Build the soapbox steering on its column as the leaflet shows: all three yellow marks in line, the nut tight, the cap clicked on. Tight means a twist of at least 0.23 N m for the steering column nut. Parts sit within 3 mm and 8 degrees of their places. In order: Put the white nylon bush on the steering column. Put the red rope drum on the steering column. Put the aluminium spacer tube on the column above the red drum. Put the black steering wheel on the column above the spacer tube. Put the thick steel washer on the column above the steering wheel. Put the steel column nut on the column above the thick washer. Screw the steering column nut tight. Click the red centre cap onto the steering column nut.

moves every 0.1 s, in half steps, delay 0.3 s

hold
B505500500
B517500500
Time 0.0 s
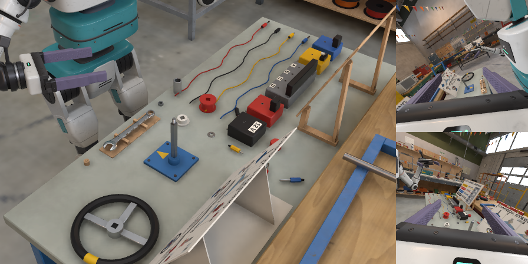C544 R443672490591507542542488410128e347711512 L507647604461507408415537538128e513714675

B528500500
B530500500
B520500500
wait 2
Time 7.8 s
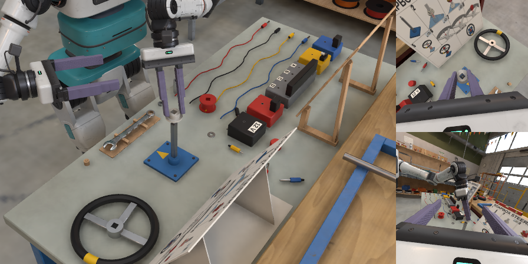C544 R452672482591507542542488410128e355711504 L491704480514588455404500471030e508672575

L500524500
L500522500
L500516500
L500510500502500500500
hold
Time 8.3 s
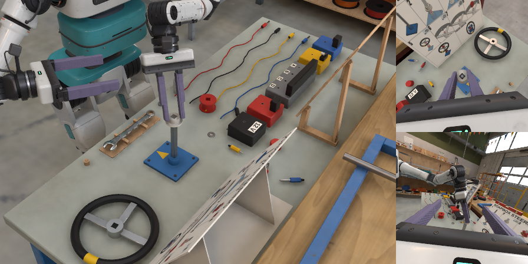C544 R452672482591507542542488410128e355711504 L491708480513588455404500471030e508674576

hold
hold
L500514500
L500532500
L500558500
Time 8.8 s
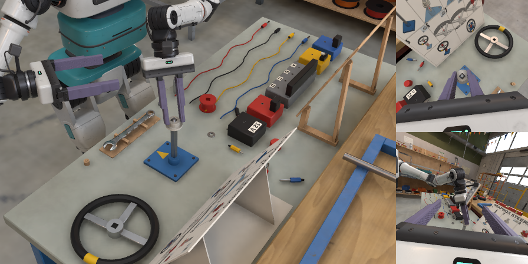C544 R452672482591507542542488410128e355711504 L491711480513589456404500471030e508675576

L500578500
L500588500
L500586500
L500570502
L500550502
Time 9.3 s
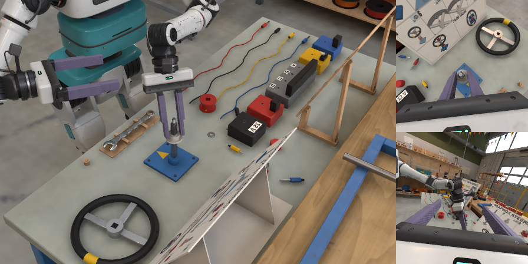C544 R452672482591507542542488410128e355711504 L491728480514589456404500471030e508684579

L500532500
L500518500
hold
hold
L500502500500500500517
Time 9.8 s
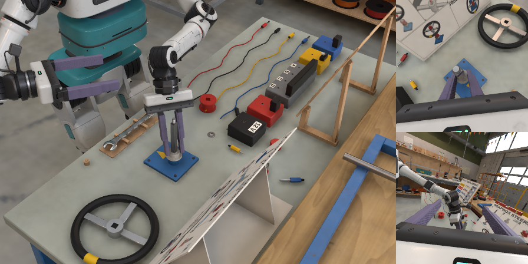C544 R452672482591507542542488410128e355711504 L491740480514588455404500471030e507690580

hold
hold
hold
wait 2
L500496502
L498488512
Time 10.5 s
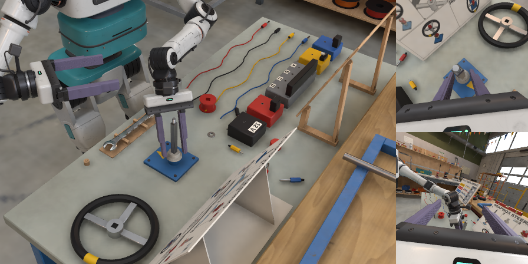C544 R452672482591507542542488410128e355711504 L491741480514588455404500471047e507690580

L493476526500502500530
L494460550500510500500
L502452574500518500500e556510548
L515462587500526500500
L525478589502532500500
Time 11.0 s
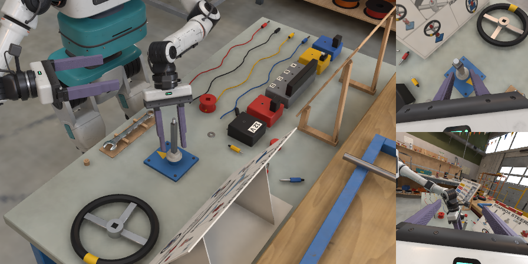C544 R452672482591507542542488410128e355711504 L490737484513588455404500473047e509690582

L533490583502536502500
L537500579502538502500
L539502579502538500500
L539502579502538500500
L539502579502538500500
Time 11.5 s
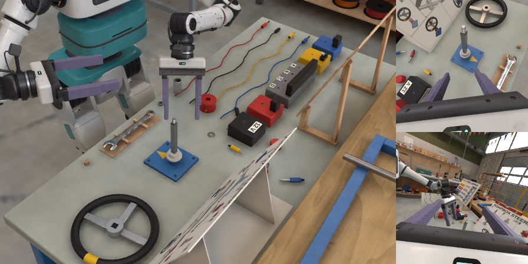C544 R452672482591507542542488410128e355711504 L496729507500588453400500500077e527693601

L539502579502538500500
L540502577500538502500
L540506577500536502500
L532522569502534500500
L524536555502532500500
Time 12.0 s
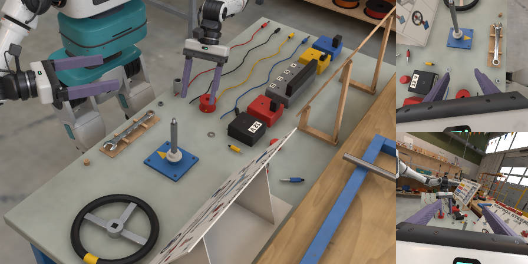C544 R452672482591507542542488410128e355711504 L507730529483588456407500536077e539692625

L515540536502526500500
L509534520500516500500
L504520508500508500500
hold
hold
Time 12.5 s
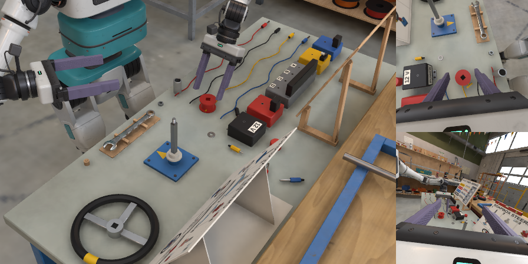C544 R452672482591507542542488410128e355711504 L514738544471588463421500562077e541693643

hold
L500512500500502500494
L500526500500506500500
L500530500500506500500
L500526500500506498504
L500516500
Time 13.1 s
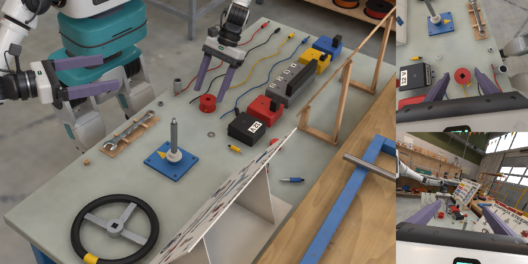C544 R452672482591507542542488410128e355711504 L515740545470588463423500563077e540693643

hold
hold
L500500500500500500460
L500500500500500500460
L500500500500500500460
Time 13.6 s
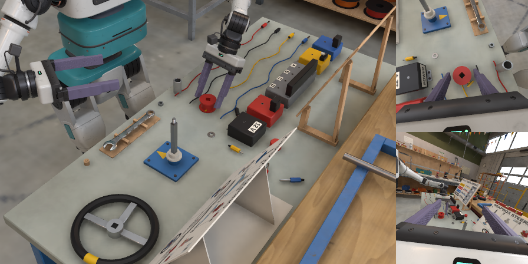C544 R452672482591507542542488410128e355711504 L515745545469588465425500566071e540695643

L500500500500500500460
L500500500500500500490
L500500500500500500490
L500500500500500500490
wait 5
L502486496500496500500
L502468490500490500500
L503442478500480500500
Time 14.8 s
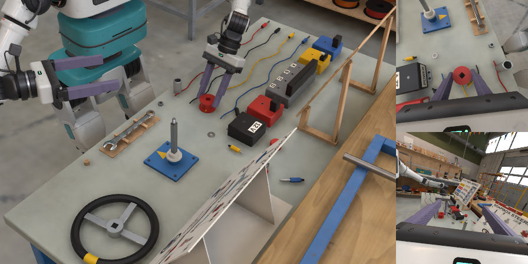C544 R452672482591507542542488410128e355711504 L515745545469588465425500566055e540695643

L501424466500474500500
L496420452500470500500
L486426440500468500500
L476438427500468500500
L471448421500468500500
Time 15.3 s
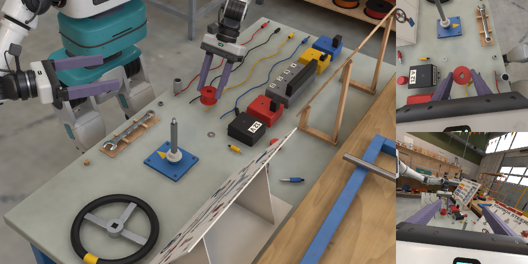C544 R452672482591507542542488410128e355711504 L515731539476589460415500553055e541692639

L467454421498470500500
L467456421498470500500
L467456419498470500500
L465456419500470500500
L465456421500470500500
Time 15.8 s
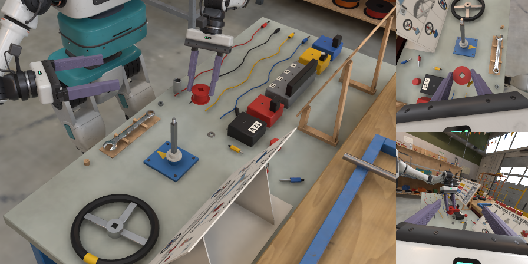C544 R452672482591507542542488410128e355711504 L506715516489589455403500523055e538683612

L467454421498470498500
L467454421498470498500
L467458421498470500500
L468470429498470500500
L474484439498472498500
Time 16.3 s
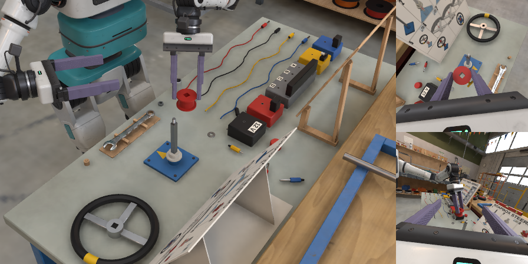C544 R452672482591507542542488410128e355711504 L497703496502589454400500497055e527674592

L487504464498480498500
L496520486498486500500
L502518496
L500506500
hold
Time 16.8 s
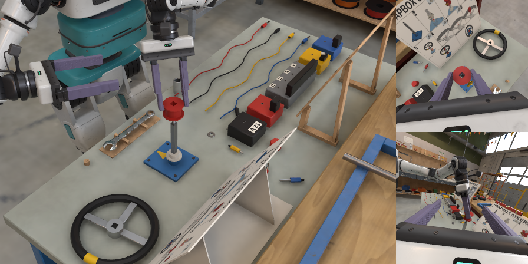C544 R452672482591507542542488410128e355711504 L491699481514589456404501472055e510664576

hold
L502508500e498514500
L502518500500498500500e498518500
L500524500
L500522500
L500520500
